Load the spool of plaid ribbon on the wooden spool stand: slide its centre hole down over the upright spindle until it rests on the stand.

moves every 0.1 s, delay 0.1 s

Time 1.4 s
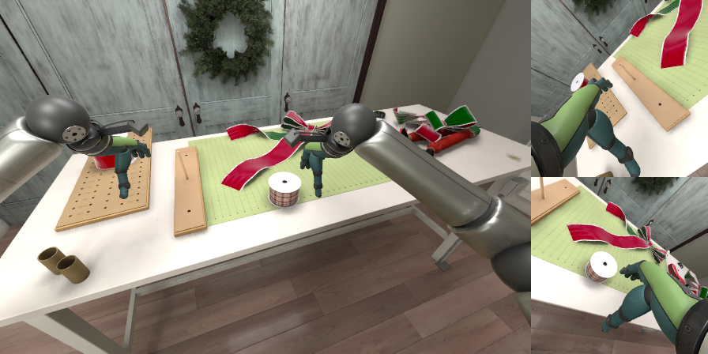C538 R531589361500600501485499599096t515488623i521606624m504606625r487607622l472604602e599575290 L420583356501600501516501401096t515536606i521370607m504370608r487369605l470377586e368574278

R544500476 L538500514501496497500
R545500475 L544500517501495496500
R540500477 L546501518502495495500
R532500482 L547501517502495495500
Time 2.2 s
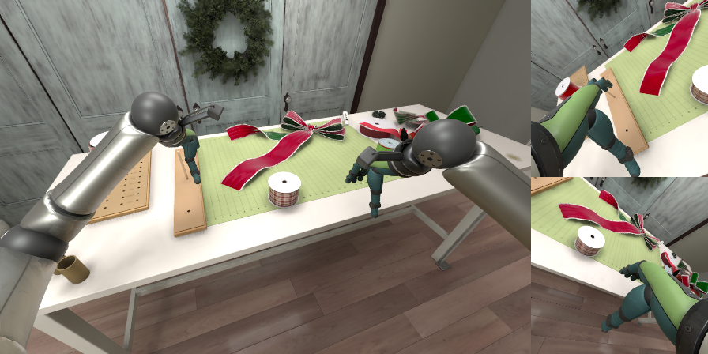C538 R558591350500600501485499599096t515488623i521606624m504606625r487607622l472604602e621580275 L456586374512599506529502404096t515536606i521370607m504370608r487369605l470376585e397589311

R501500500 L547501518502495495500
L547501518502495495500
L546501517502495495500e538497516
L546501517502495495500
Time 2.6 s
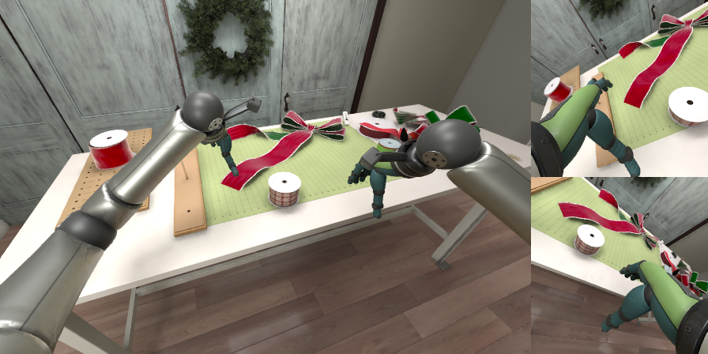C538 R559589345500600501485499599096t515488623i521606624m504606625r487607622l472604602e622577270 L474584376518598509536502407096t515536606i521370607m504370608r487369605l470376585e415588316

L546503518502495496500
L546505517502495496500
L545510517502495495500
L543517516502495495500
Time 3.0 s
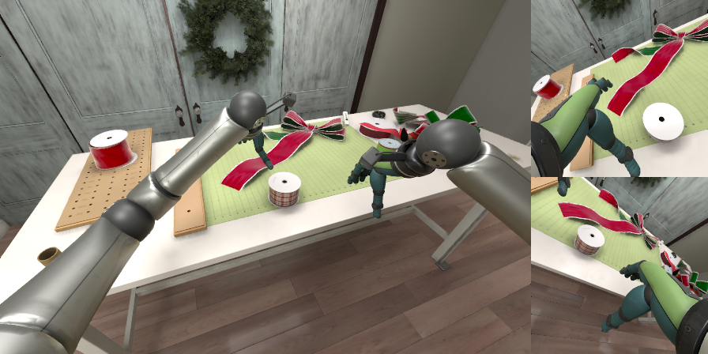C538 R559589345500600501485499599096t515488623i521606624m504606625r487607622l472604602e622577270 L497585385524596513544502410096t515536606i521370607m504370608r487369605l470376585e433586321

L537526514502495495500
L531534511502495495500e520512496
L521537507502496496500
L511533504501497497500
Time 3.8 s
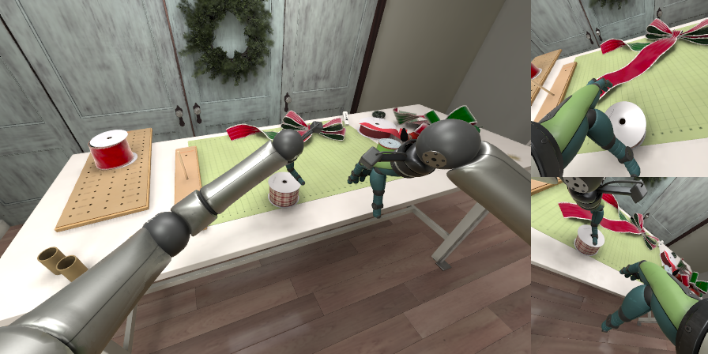C538 R559589345500600501485499599096t515488623i521606624m504606625r487607622l472604602e622577270 L518607393532593519553499415096t515536606i521370607m504370608r487369605l470376585e448595319

hold
hold
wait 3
L500504500
L500510500
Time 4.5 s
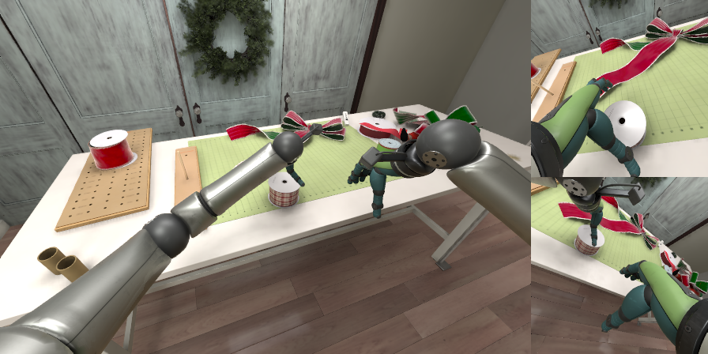C538 R559589345500600501485499599096t515488623i521606624m504606625r487607622l472604602e622577270 L518608393532593519553500415096t515536606i521370607m504370608r487369605l470376585e448595319

L500516500
L500519499i500501500r500501501l500500499
L500519499t500497503i500503502m500501501
L500516499t500498502m500502502r500503502l500501501
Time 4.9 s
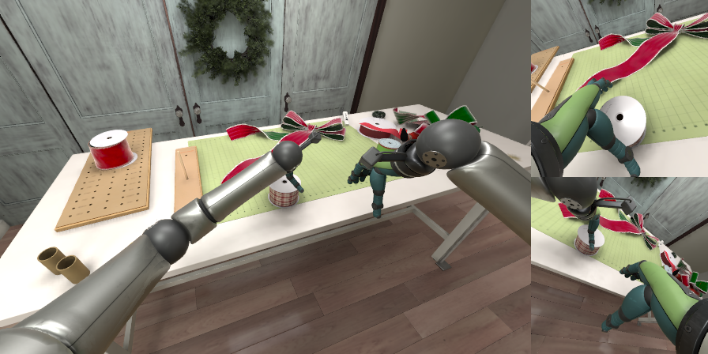C538 R559589345500600501485499599096t515488623i521606624m504606625r487607622l472604602e622577270 L518615393532593519553500415096t515536606i521371607m504370608r487370605l470377586e447598317

L500511500i500500501m500501500r500503502
L500507500t500496503i500501501m500502501l500499499
Lt499500500i500499500m500500501
Lt500498501i500502501m500501501
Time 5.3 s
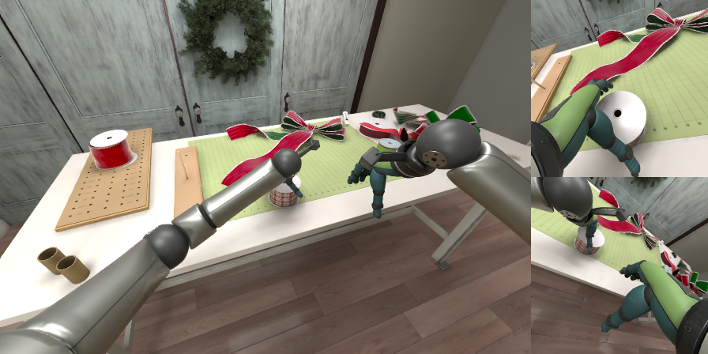C538 R559589345500600501485499599096t515488623i521606624m504606625r487607622l472604602e622577270 L518620393532593519553500415096t515533609i521372609m504372609r487373607l470379588e447601316

Lt500500501i500502502m500501502r500502502l501503503
Lt500497504i500506505m500505505r500505504l501505505
L500500500m500505504
Lt500496503i500506504m500506504r500505504l501503503
Li500506504m500506504r500504504l501503503
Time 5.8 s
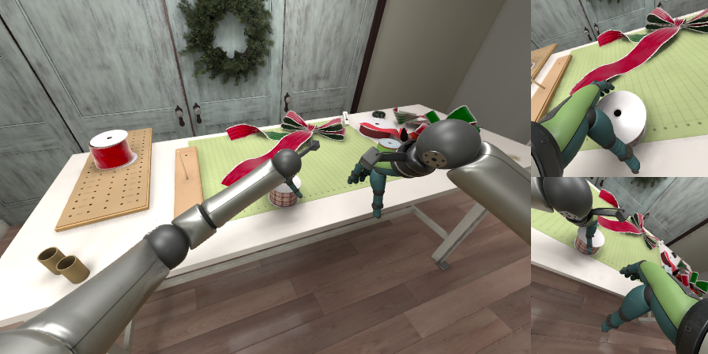C538 R559589345500600501485499599096t515488623i521606624m504606625r487607622l472604602e622577270 L518620393532593519553500415096t515531612i521377613m504375614r487377611l471382591e447601316

Lt500497501i500505504m500505504r500504503
Lt500498501i500504503m500505503r500505504l500504504
Lt500498501i500505503m500505503r500506504l500505504
Li500506503m500505503r500505503
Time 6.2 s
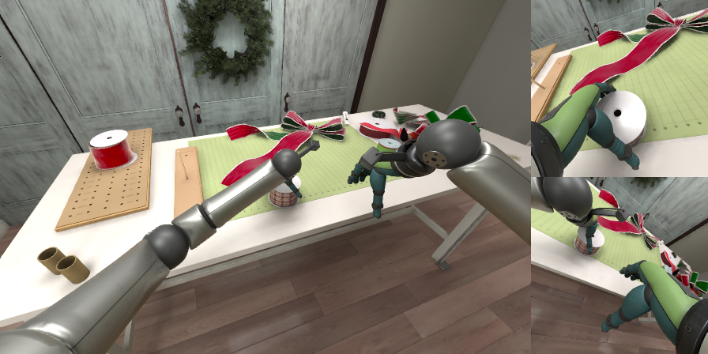C538 R559589345500600501485499599096t515488623i521606624m504606625r487607622l472604602e622577270 L518620393532593519553500415096t515527614i521383617m504382618r488381615l472385595e447601316

Lt500498501i500501500m500504503r500506503l500505503
Lt500496503m500504503r500506503l500505503
Lt500496503m500505503l500505504
Lt500496503i500498499m500505503r500504503l500505504
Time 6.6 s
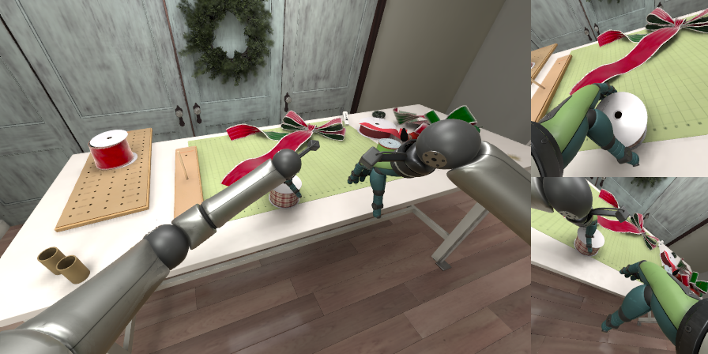C538 R559589345500600501485499599096t515488623i521606624m504606625r487607622l472604602e622577270 L518620393532593519553500415096t515524616i521386619m504387622r488389619l472392599e447601316

Lt500495502i500498499m500501500r500504502
Lt500495502m500499499r500505501l500504502
Lt500494503r500506500l500503502
Lt500497502i500499500r500505500l500501501
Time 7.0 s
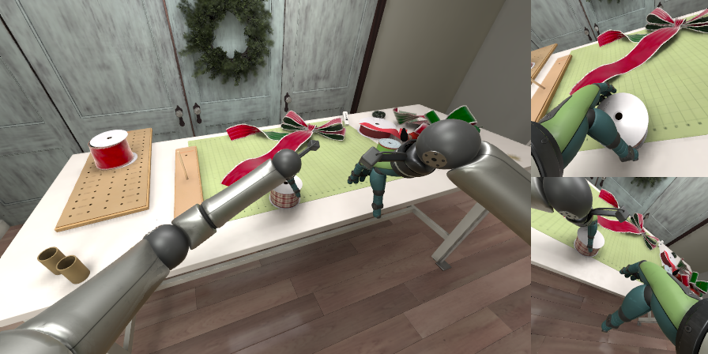C538 R559589345500600501485499599096t515488623i521606624m504606625r487607622l472604602e622577270 L518620393532593519553500415096t515519619i521383617m504390623r488394622l472397603e447601316

Lt500498501i500501501m500502501r500496499l500495497
Lt499494501i500503501m500503501
Lt499492502i500505502m500503501
Lt499492502i500505502m500505501r500499500l499498499
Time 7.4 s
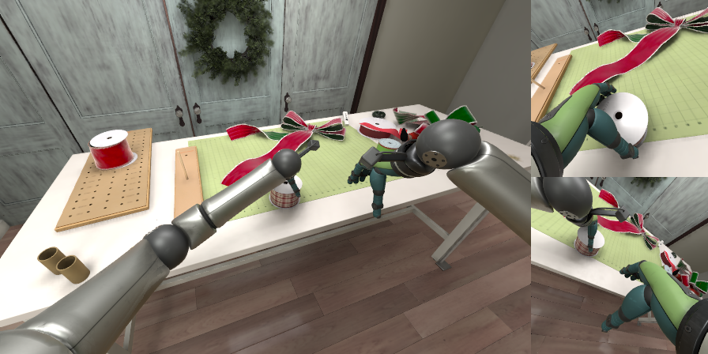C538 R559589345500600501485499599096t515488623i521606624m504606625r487607622l472604602e622577270 L518620393532593519553499415096t516516621i521384618m504389623r487392621l472396602e447601316

Lm500506502r500501500l499500500
Lm500507502
Lt500496501i500502501m500508502
hold
L500500500t499497501r501500500
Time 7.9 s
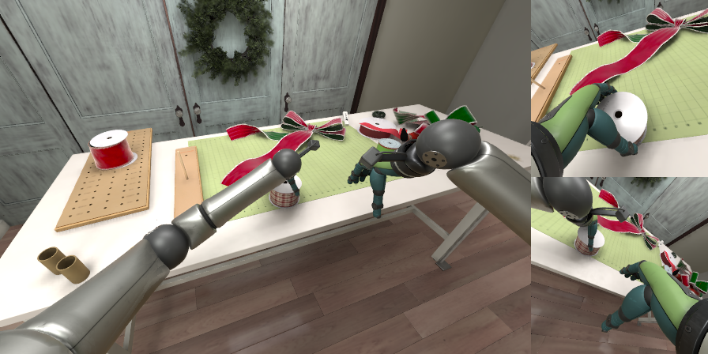C538 R559589345500600501485499599096t515488623i521606624m504606625r487607622l472604602e622577270 L518619393532593519553500415096t516512622i521388619m504389623r487392620l472395602e447601316

L500497500
L500491500e498494503
L500481500e499490506
L500472500e501487507
L500462501500498500500e505483508
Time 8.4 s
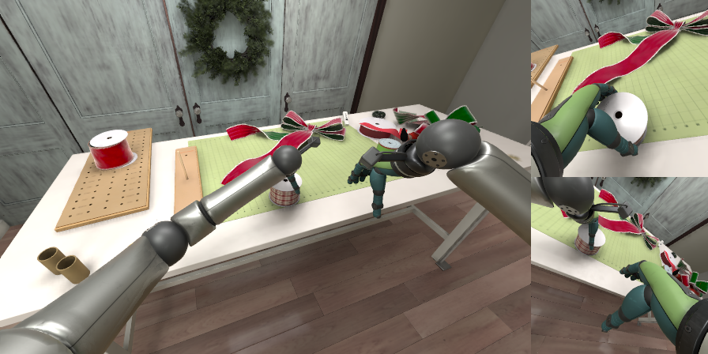C538 R559589345500600501485499599096t515488623i521606624m504606625r487607622l472604602e622577270 L518616393532593519553500415096t516513622i521388620m504389624r488391620l472395602e447599317

L498454501500496500500e507478510
L494449502500495500500e506475511
L488449503500493500500e500469512
L478453505500492500500e490466512
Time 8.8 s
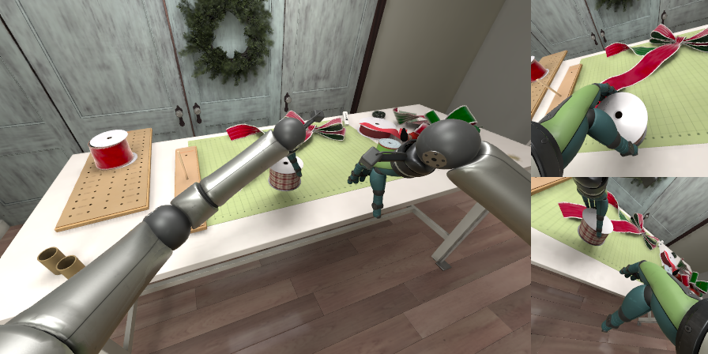C538 R559591350500600501485499599096t515488623i521606624m504606625r487607622l472604602e622579275 L516599398531593521557500418096t516513622i521388620m504389624r488391620l472395602e449592326

L469457507500492500500e485471509
L460466509500493499500e480482505
L455477510500493500500e476490502
L449485511500492500500e472494500
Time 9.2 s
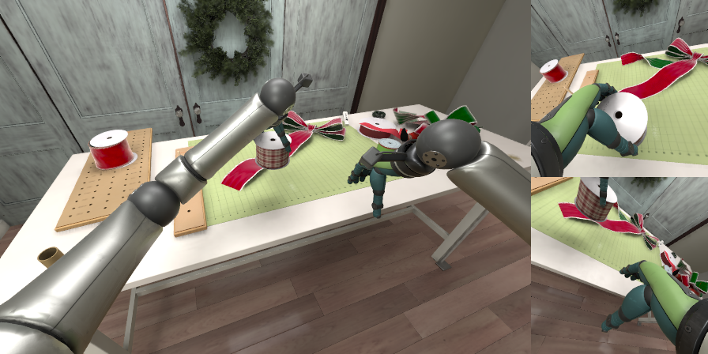C538 R559589345500600501485499599096t515488623i521606624m504606625r487607622l472604602e622577270 L504578396529592525566499425096t516513622i521388620m504389624r488391620l472395602e443578325

L448492511500492500500e471498498
L448497511500492500500e471500496
L447500512500492500500e470501495
L447500512500492500500
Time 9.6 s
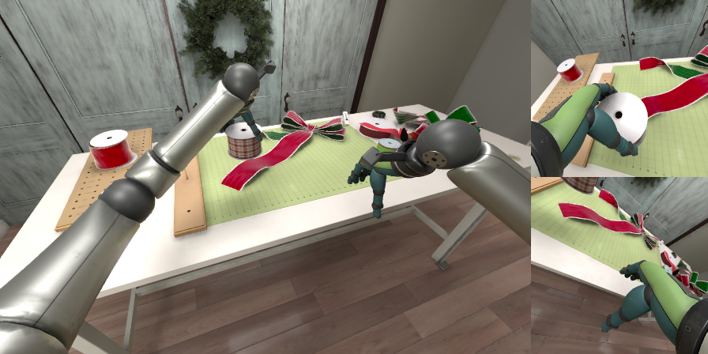C538 R559589345500600501485499599096t515488623i521606624m504606625r487607622l472604602e622577270 L481574401526592528574499433096t516513622i521388620m504389624r488391620l472395602e431576324

L447500511500492500500
L448500511500493500500
L448500511500493500500
L447500512501492500500e476496492
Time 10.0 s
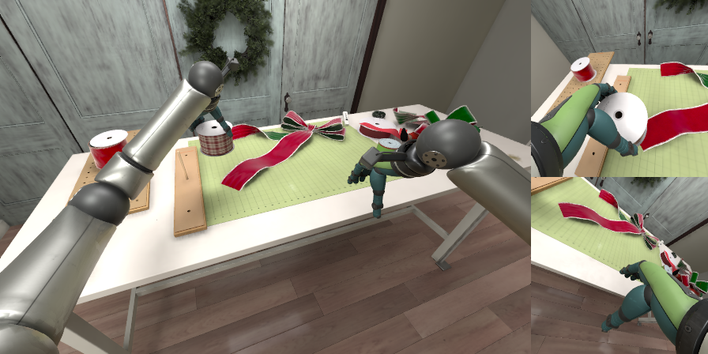C538 R559589345500600501485499599096t515488623i521606624m504606625r487607622l472604602e622577270 L460574405524592530581498441096t516513622i521388620m504389624r488391620l472395602e419576321

L448501512501492500500
L453502510500493499500t498496500m501507501r499500500
L458503508500494499500
L466504507500495500500
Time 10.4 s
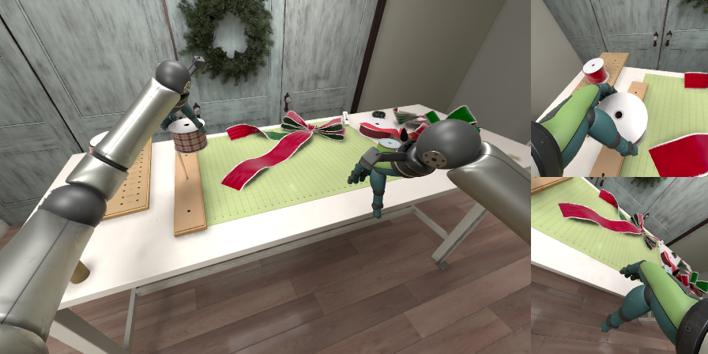C538 R559589345500600501485499599096t515488623i521606624m504606625r487607622l472604602e622577270 L435575411521592533587498452096t516513622i521388620m504389624r488391620l472395602e410575318

L474506506500497501500
L484506504
L491505501500499500500
L497503500
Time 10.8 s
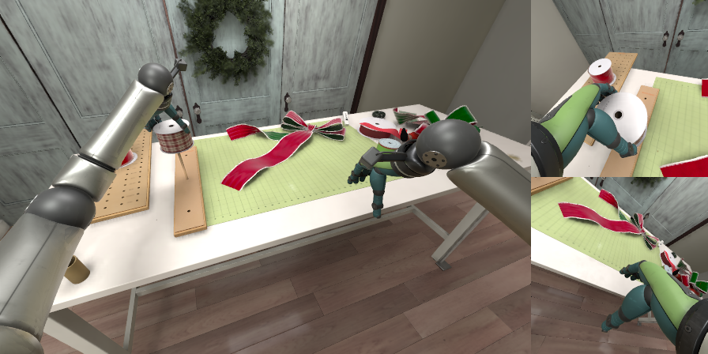C538 R559589345500600501485499599096t515488623i521606624m504606625r487607622l472604602e622577270 L423577413519592534590498456096t515512621i521388620m504389624r487391620l472395602e407575316

hold
hold
Lt500497501
hold
hold
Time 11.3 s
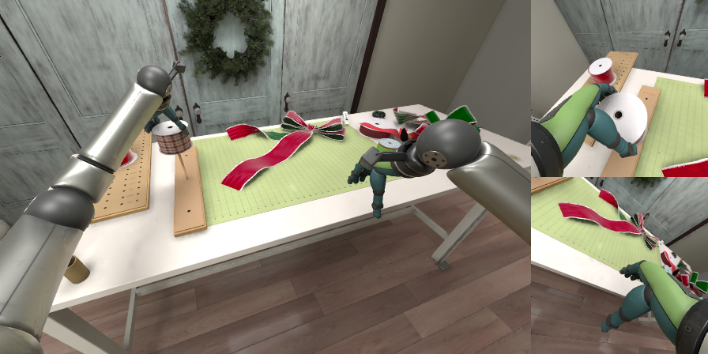C538 R559589345500600501485499599096t515488623i521606624m504606625r487607622l472604602e622577270 L422578413519592534590498456096t515513621i521388620m504390624r487391620l472395602e406576316

hold
L501500500i499502501m500508502
L501503499
L501505498
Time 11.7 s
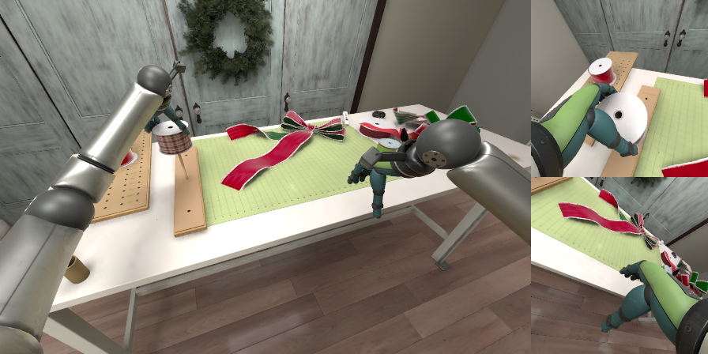C538 R559589345500600501485499599096t515488623i521606624m504606625r487607622l472604602e622577270 L423578413519592534590498456096t516513622i521388620m504389624r487391620l472395602e407576316

L500505498
L500505499
L500505500
L500505500
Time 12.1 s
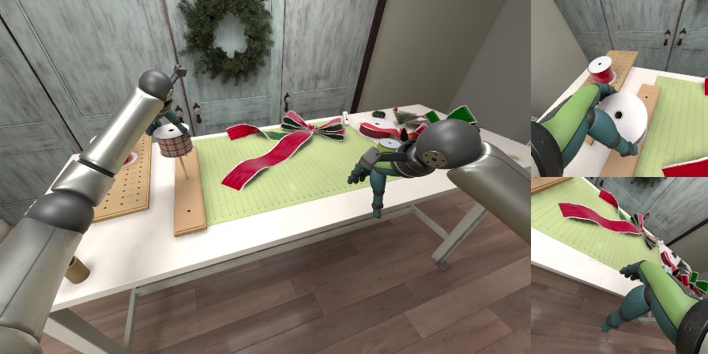C538 R559589345500600501485499599096t515488623i521606624m504606625r487607622l472604602e622577270 L423580413519592534590498456096t516513622i520388620m504390624r487391620l472395602e406577315

L500504500
L500503500
L500503500
L500504499
